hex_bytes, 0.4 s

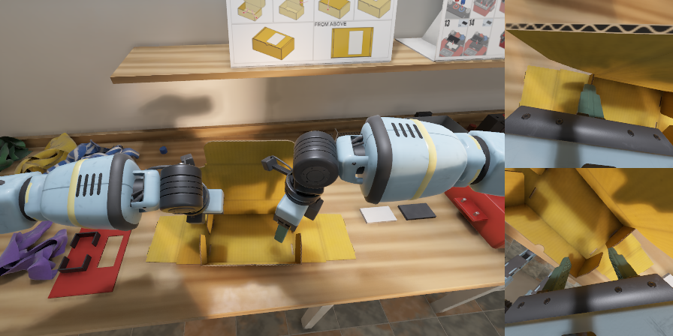R 80 457 272, -10 99 3, 52 2 85, 69. L -118 487 331, 1 90 43, 100 -1 0, 0. Base. Head 0 46. Camera 570, 0 71 70, 100 0 0

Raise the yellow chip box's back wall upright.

7148197AB7FC71A46E5E4800800800800800800FFF800800800800800
